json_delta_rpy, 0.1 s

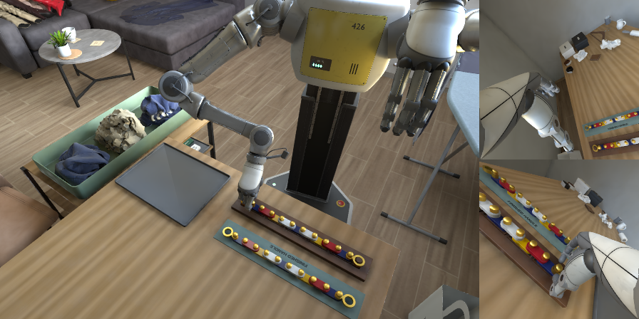R 469 -147 39, 0 0 -100, 100 -3 0, 15, tips 16 30 122, 18 74 123, 7 48 73, -11 44 67. L 581 129 582, 0 0 -100, -100 0 0, 104, tips 9 10 133, 25 -112 135, 6 -113 135, -11 -113 131. Base. Camera 1056 45 863, -66 -27 -71, -37 93 -1

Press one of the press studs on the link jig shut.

{"right": {"grip": 0.14, "middle": {"middle_x": 0.0, "middle_y": 0.1, "middle_z": 1.3}}}
